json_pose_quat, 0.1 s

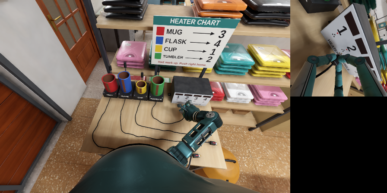R 473 -360 61, 80 -23 -55, 3 -91 42, 10, tips 0 -16 151, 5 3 147, -15 9 151. Base. Camera 103 -13 733, 59 -10 -80, -17 -99 0
{"arm": {"position": [0.473, -0.360, 0.061], "rotation": [0.184, 0.874, 0.107, 0.437], "gripper": 0.010, "thumb": [0.000, -0.016, 0.151], "index": [0.005, 0.003, 0.147], "middle": [-0.015, 0.009, 0.151]}, "base": [0.000, 0.000, 0.000]}

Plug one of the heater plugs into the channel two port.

{"arm": {"position": [0.478, -0.362, 0.062], "rotation": [0.189, 0.871, 0.109, 0.441], "gripper": 0.000, "thumb": [-0.001, 0.006, 0.138], "index": [0.004, 0.001, 0.147], "middle": [0.008, -0.012, 0.131]}}
